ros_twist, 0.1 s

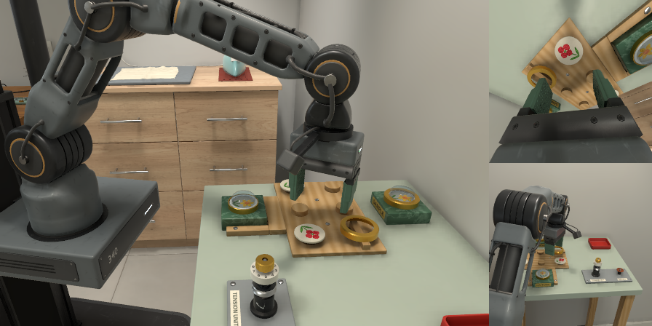R 575 -65 73, 0 1 -100, -95 31 0, 69. Base. Camera 542 -566 356, -16 89 -42, 98 17 0

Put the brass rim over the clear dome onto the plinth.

twist: {linear: {x: 0.182, y: -0.037, z: -0.037}, angular: {x: 0.00, y: 0.00, z: 0.00}}
gripper: {position: 0.069}
cmd_vel: {linear: {x: 0.000, y: 0.000}, angular: {z: 0.00}}
